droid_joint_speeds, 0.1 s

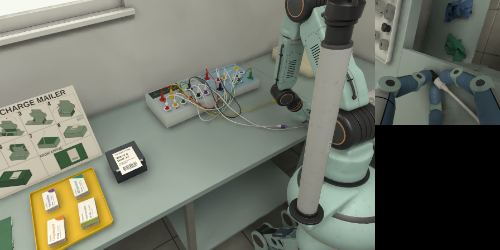R joints 9 29 143 -77 44 0, 196 -214 14, -27 -66 -71, 26 66 -71, 14, tips 0 -17 147, 13 4 145, -13 4 145. Torso joints 269. Base. Camera -297 667 785, 67 -35 -65, -51 -86 -6

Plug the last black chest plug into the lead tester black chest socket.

[-0.01, 0.00, 0.01, 0.00, 0.00, 0.01, 1.00, 0.000, 0.000, 0.000, 0.000, 0.000, 0.000, 0.000, 0.000, 0.000, 0.000, 0.000, 0.000, 0.00]
